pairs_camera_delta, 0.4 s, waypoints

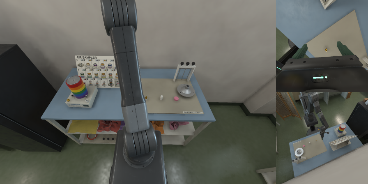R -55 -103 882, 0 65 76, 51 -65 56, 105. Base. Head 1 49. Camera 1571, 0 -65 -76

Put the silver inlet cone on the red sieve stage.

position x=+148 y=+7 z=+26 rotation rx=-0.3 ry=-1.2 rz=-1.8 | head pan=-0.1 tilt=+0.0
